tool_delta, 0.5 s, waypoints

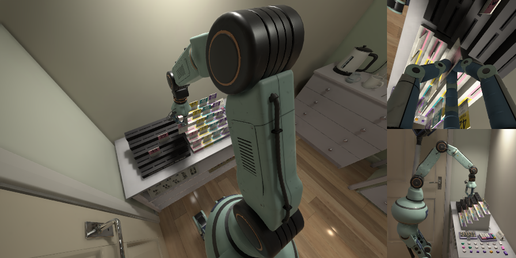R -58 528 454, 0 100 -3, -49 3 87, 0, tips 0 -9 146, 6 5 145, -6 4 145. Base. Head -29 52. Camera 1525, 0 79 62, 100 0 0

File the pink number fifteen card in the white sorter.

R451518495502499500499t500508496i496495497m505494496 B500500500 E500500
